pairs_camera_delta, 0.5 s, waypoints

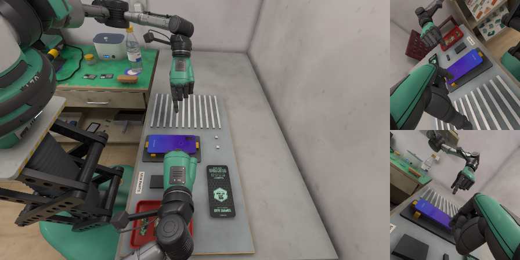R -58 91 502, -7 7 100, 3 -100 7, 0, tips 21 44 80, 18 47 124, 6 44 74, -10 40 66, -22 39 60. L -63 -109 630, -6 66 75, -4 -75 66, 70, tips 15 12 123, 15 -102 125, 6 -43 74, -10 -40 66, -22 -39 59. Base. Camera 538, 6 -65 -75

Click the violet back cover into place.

R: position x=+13 y=-1 z=-55 rotation rx=-7.1 ry=-0.3 rz=-0.3 thumb thumb_x=+1 thumb_y=+0 thumb_z=+0 index index_x=+0 index_y=+0 index_z=+0 middle middle_x=+0 middle_y=+0 middle_z=+0 ring ring_x=+0 ring_y=+0 ring_z=+0 little little_x=+0 little_y=+0 little_z=+0 | L: position x=+0 y=+0 z=+0 grip=+1 thumb thumb_x=+0 thumb_y=-1 thumb_z=+0 index index_x=+0 index_y=-3 index_z=-1 middle middle_x=+0 middle_y=+0 middle_z=+0 ring ring_x=+0 ring_y=+0 ring_z=-1 little little_x=+1 little_y=+0 little_z=+0 | base forward=+0 left=+0 turn_left=+0.0
